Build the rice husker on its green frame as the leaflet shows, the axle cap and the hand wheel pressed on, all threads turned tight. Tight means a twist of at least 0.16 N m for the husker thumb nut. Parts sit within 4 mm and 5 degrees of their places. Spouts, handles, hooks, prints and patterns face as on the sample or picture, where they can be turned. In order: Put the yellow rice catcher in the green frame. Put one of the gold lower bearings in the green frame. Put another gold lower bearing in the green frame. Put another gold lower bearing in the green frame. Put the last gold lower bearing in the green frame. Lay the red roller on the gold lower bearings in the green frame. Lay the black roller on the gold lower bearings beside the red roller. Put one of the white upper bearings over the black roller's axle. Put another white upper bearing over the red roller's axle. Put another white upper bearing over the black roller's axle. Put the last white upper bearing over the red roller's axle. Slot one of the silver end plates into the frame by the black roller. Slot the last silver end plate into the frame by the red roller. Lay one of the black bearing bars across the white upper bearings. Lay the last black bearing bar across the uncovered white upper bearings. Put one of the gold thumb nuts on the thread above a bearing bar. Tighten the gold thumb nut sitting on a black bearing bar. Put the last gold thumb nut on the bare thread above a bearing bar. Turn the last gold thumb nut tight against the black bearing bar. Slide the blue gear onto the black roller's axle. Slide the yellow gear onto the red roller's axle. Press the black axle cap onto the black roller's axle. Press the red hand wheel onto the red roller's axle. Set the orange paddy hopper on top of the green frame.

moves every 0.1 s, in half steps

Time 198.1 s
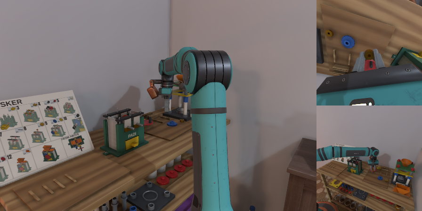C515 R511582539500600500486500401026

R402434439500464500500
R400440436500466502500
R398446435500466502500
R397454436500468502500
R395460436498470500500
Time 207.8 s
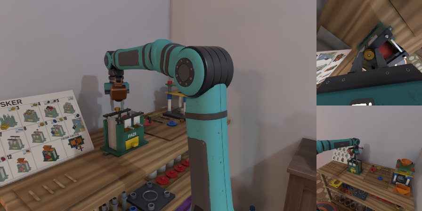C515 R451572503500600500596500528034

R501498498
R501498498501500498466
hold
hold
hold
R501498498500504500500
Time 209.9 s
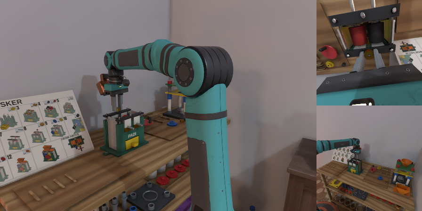C515 R451572503500600500433500425027

R502498496500634500500
R501498496500632500500
R502498497500632500500
R501498496500634500500
R501498496500634500500
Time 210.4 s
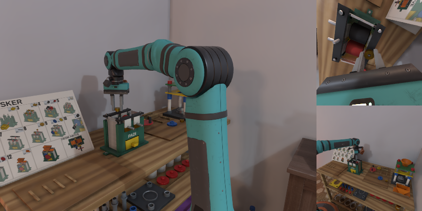C515 R451572503500600500402500518027

R502498496500634500500
R501498498500634500500
R501498497500634500500
R500498497500634500500
R500498497500634500500
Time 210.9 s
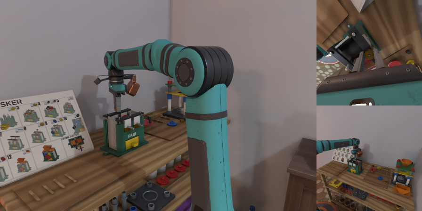C515 R452572503500600500465500594027

R499498497500634500500
R501498498500634500500
R500498498500628500500
R500498498500610500500
R501498497500584500500
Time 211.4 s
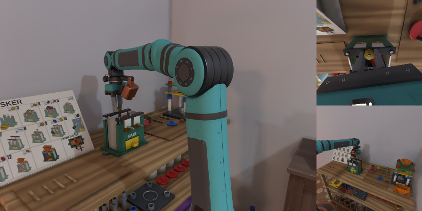C515 R452572503500600500556500583027

R501498497500550500500
hold
R500498497500506500500
hold
hold
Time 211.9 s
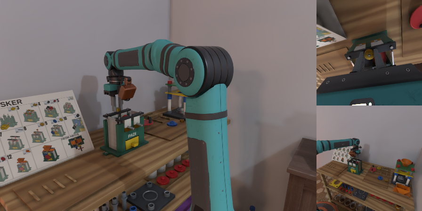C515 R452572503500600500568500573027

R500498497500500500510
R500498497500500500507
hold
hold
R501496499500496500500
R501496499500476500500
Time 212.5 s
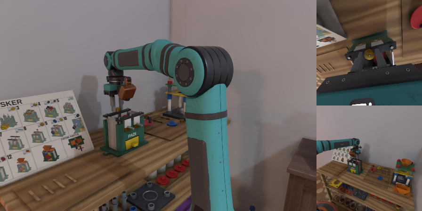C515 R451572503500600500568500573034

R501498499500452500500
R500498497500416500500
R500498497500390500500
R501496497500372500500
R501498497500368500500
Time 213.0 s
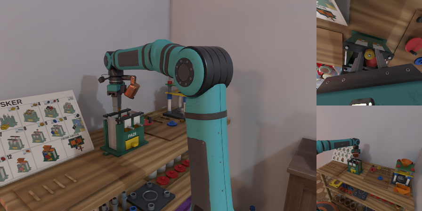C515 R451572503500600500511500599034

R500498498500366500500
R500498498500366502500
R501498498499366502500
R501496498502366501500
R501498498502366501500
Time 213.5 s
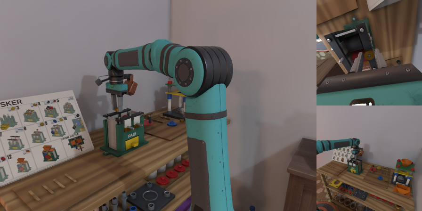C515 R452572503500600499421500561034

R500496497501366502500
R501498497500366500500
R501498498500366500500
R500498498500366500500
R500498498500368500500
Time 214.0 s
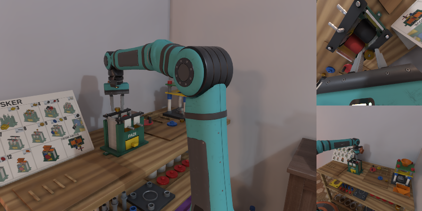C515 R452572503500600500407500463034

R501496498500368500500
R501496498499366502500
R501496499499366501500
R501498497501366502500
R501498497501366502500
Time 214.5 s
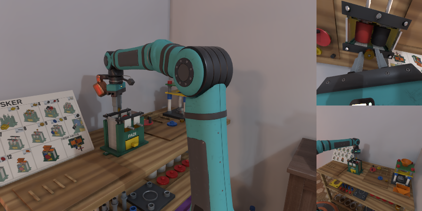C515 R451572503500600500483500401034

R502498498500366500500
R500498498500366500500
R500498498500368500500
R501496498500368500500
R501496498500366500500
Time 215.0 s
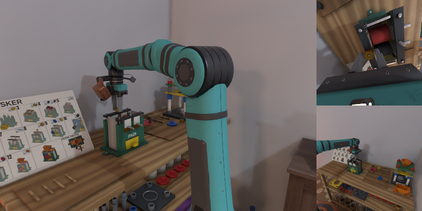C515 R452572503500600500576500435034

R500498497500366500500
R501498497500370500500
R501498498500390500500
R500498498500414500500
R500498498500450500500
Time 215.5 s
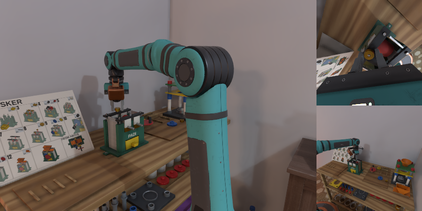C515 R452572503500600500598500520034

hold
hold
R501498498501500498466
hold
hold
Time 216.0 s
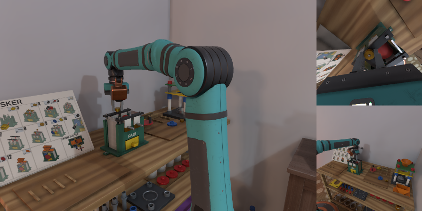C515 R451572503500600500596500530027

hold
R501498498500504500500
R501498498500524500500
R501498498500550500500
R501498498500584500500
R500498498500610500500
